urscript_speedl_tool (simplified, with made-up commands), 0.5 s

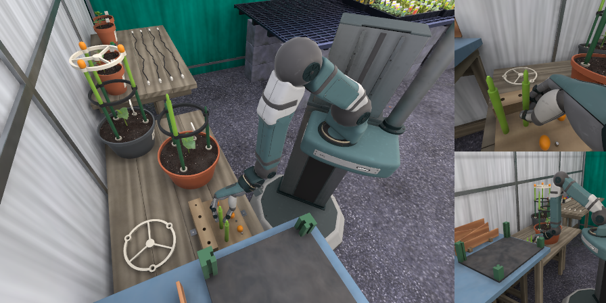R -15 735 349, -17 77 -62, -97 0 26, 10, tips 15 34 125, 24 59 125, 6 58 125. Base. Camera 813, 1 74 67, 100 -1 0

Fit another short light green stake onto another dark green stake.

speedl(in_tool([0.000, 0.000, 0.000, 0.00, 0.00, 0.00]), a=5)
rq_move(255)
set_thumb([0.002, 0.018, -0.003])
set_index([-0.002, -0.007, -0.001])
set_middle([0.001, -0.002, -0.002])
set_base([0.000, 0.000, 0.000])
